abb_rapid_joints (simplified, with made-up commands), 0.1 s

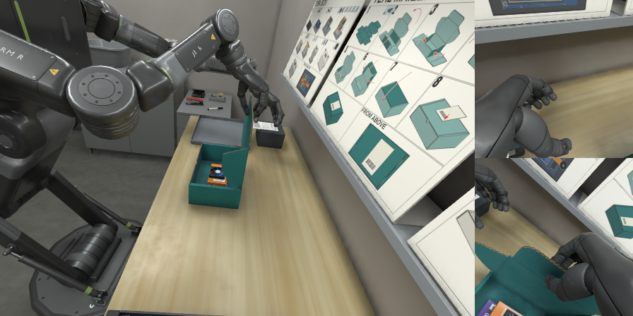R joints 71 3 -57 78 32 -91 48, 574 45 1066, 0 1 -100, 99 13 0, 0, tips 16 41 122, 21 55 124, 4 54 125, -13 53 122, -28 55 109. L joints 58 38 -51 65 81 -48 26, 650 215 974, 1 -61 -79, -100 -5 2, 65, tips 15 -7 124, 21 -87 125, 4 -87 125, -13 -87 122, -28 -90 109. Torso joints 360. Base. Camera 553 -571 1303, 1 84 -55, 99 7 13
T_ROB_R: MoveAbsJ [71.0,3.2,-56.7,77.9,32.1,-90.9,48.3], v10, fine, tool0;
T_ROB_R: g_MoveTo 0.0;
T_ROB_R: Set_thumb [15.7,40.8,122.5];
T_ROB_R: Set_index [20.7,55.3,123.5];
T_ROB_R: Set_middle [3.8,53.6,125.0];
T_ROB_R: Set_ring [-12.9,53.1,122.0];
T_ROB_R: Set_little [-27.8,54.7,108.9];
T_ROB_L: MoveAbsJ [58.4,37.8,-51.1,64.6,80.7,-47.9,25.6], v10, fine, tool0;
T_ROB_L: g_MoveTo 65.1;
T_ROB_L: Set_thumb [14.8,-6.7,124.1];
T_ROB_L: Set_index [21.1,-86.9,125.1];
T_ROB_L: Set_middle [3.8,-86.7,125.1];
T_ROB_L: Set_ring [-12.5,-86.9,121.9];
T_ROB_L: Set_little [-27.7,-89.6,108.8];
Set_torso [360.2];
Set_base [0.0,0.0,0.0];

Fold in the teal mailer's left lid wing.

T_ROB_R: Set_thumb [19.7,68.9,107.5];
T_ROB_R: Set_index [20.0,41.5,116.9];
T_ROB_R: Set_middle [4.8,42.6,119.0];
T_ROB_R: Set_ring [-11.9,47.1,119.0];
T_ROB_R: Set_little [-27.9,54.9,108.7];
T_ROB_L: Set_thumb [14.9,-6.8,124.2];
T_ROB_L: Set_index [21.1,-87.0,125.1];
T_ROB_L: Set_middle [3.8,-86.9,124.6];
T_ROB_L: Set_ring [-12.5,-87.0,121.9];
T_ROB_L: Set_little [-27.3,-89.6,108.6];
Set_base [0.1,0.0,0.0];
